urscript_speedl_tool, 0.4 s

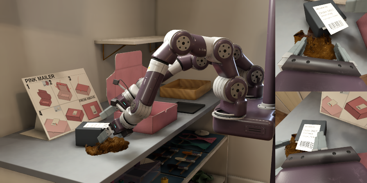R -153 397 1480, -82 56 -14, -16 1 99, 0. L -110 447 1343, -54 65 54, 70 -1 72, 94. Base. Camera 1303, 0 19 98, 100 0 0

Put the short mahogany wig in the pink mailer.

speedl(in_tool([-0.001, 0.001, 0.001, 0.00, 0.00, 0.00]), a=5) # right
rq_move(254) # right
speedl(in_tool([-0.020, 0.001, 0.036, 0.00, 0.00, 0.00]), a=5) # left
rq_move(0) # left
set_base([0.000, 0.000, 0.000])
